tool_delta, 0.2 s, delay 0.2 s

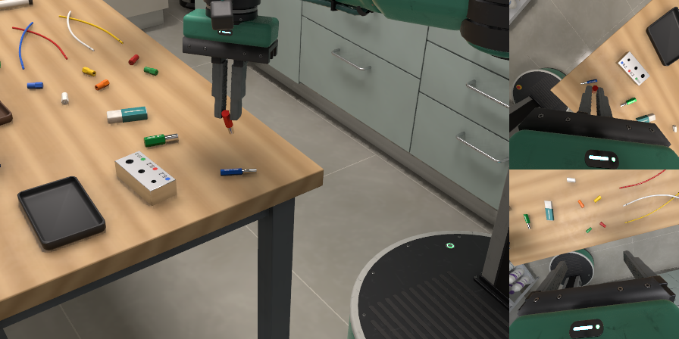R -165 349 1118, 0 100 0, -48 0 88, 110. L -35 456 788, -5 98 -17, -96 0 28, 10. Camera 561, 0 57 82, 100 0 0

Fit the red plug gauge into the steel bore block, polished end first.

R500500500500500500500 L527543508494529519490
